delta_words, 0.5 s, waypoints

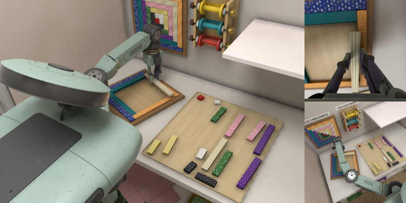R -42 874 1265, -1 100 2, 83 0 56, 24. Base. Camera 939, -4 63 78, 100 6 0

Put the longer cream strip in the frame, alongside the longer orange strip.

R left 20 down 6 away 17 ccw 4 close 10
